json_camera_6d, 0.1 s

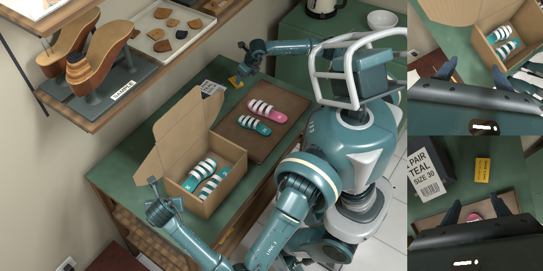R 177 -257 1676, -17 41 90, 71 -58 40, 67. L -116 213 1216, 0 3 100, 99 -15 0, 78. Base. Camera 1250, -9 -63 -77
{"right": {"position": [0.177, -0.257, 1.676], "rotation": [-0.685, -0.703, 0.192, 0.708, -0.581, 0.401], "gripper": 0.067}, "left": {"position": [-0.116, 0.213, 1.216], "rotation": [-0.145, -0.989, 0.029, 0.989, -0.145, 0.000], "gripper": 0.078}, "base": [0.000, 0.000, 0.000]}

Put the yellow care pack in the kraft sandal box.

{"right": {"position": [0.168, -0.268, 1.720], "rotation": [-0.573, -0.792, 0.210, 0.805, -0.497, 0.323], "gripper": 0.067}, "left": {"position": [-0.116, 0.213, 1.216], "rotation": [-0.146, -0.989, 0.029, 0.989, -0.146, 0.000], "gripper": 0.078}, "base": [0.000, 0.000, 0.000]}
